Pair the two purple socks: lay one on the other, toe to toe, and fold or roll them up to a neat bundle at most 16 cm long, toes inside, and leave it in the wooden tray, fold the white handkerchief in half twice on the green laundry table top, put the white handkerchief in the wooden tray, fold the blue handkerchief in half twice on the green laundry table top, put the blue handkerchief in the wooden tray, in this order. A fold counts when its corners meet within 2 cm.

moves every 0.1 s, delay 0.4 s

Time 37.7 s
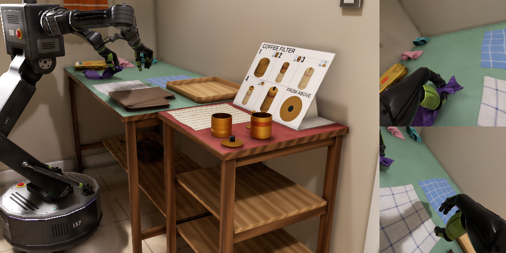C518 R440585764505600507554491583039t515520625i524573625m506574625r490541566l479539559e431516667 L389597820524597494467502406004t518459621i523440625m506440623r490459557l479459552e308530842

L488494503499506492500t499480491i497516494m500510495
L495497501t499480491
Lm499510496
Li496516494
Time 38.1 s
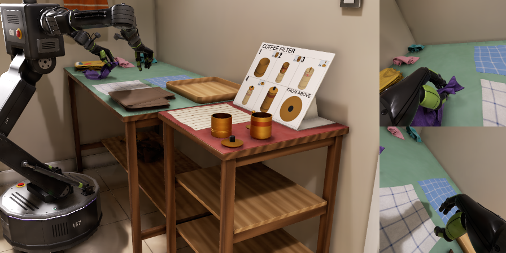C518 R440585764505600507554491583039t515520625i524573625m506574625r490541566l479539559e431516667 L382592822543589486454509412004t519459622i524440625m506441624r490457556l478458551e288530848

hold
Lt499479491
L498499500i497517494
hold
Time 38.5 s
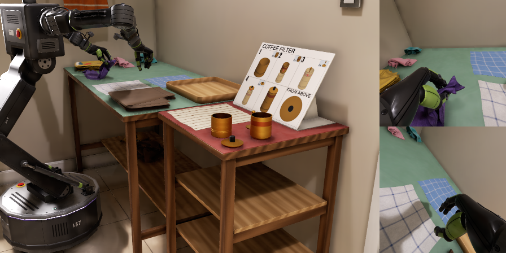C518 R440585764505600507554491583039t515520625i524573625m506574625r490541566l479539559e431516667 L380590823548586483450511414003t520460622i525441626m506442624r490457556l478458551e281531849

L498500501t499478490m500510495
Li498518493
L499499500
hold
